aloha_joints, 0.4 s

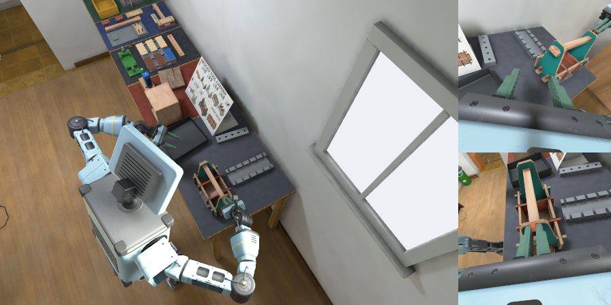R joints 102 61 -103 115 -56 32 -53, 437 -135 219, 13 81 -57, 99 -16 0, 8. L joints 118 93 -120 126 -60 22 -46, 419 300 248, 56 -68 -47, -77 -64 0, 56. Torso joints 488. Base. Camera 88 -609 1791, 30 38 -87, 78 -62 0
[2.068, 1.627, -2.090, 2.207, -1.047, 0.379, -0.798, 0.51, 1.775, 1.070, -1.794, 2.009, -0.969, 0.556, -0.934, 0.07, 0.488, 0.000, 0.000, 0.000]

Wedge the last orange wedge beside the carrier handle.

[2.068, 1.627, -2.090, 2.207, -1.047, 0.379, -0.797, 0.51, 1.774, 1.074, -1.792, 2.012, -0.968, 0.555, -0.937, 0.29, 0.488, 0.000, 0.000, 0.000]
